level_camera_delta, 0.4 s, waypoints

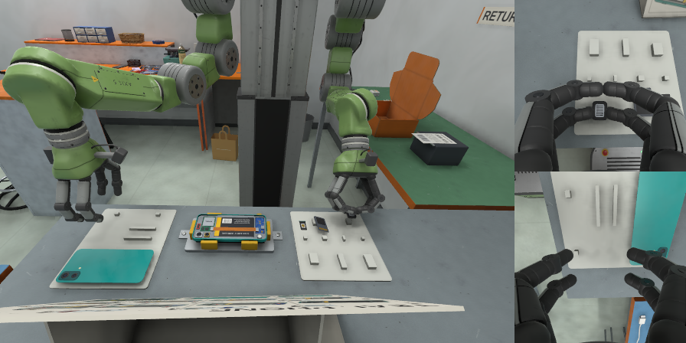R -323 357 384, 0 100 0, 0 0 -100, 64, tips 18 -40 142, 18 40 142, -18 40 142, -18 -40 142. L 236 395 404, -1 79 -62, -100 0 2, 0, tips 18 9 128, 18 -4 127, -18 -15 131, -18 15 131. Base. Camera 440, 2 57 82, 100 -3 0

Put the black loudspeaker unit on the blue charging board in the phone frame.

R500500500500500500499t500500500i500500500m500500500r500500500 L456488495500500500502t500503501i500496502m500505497r500495497 B500500500
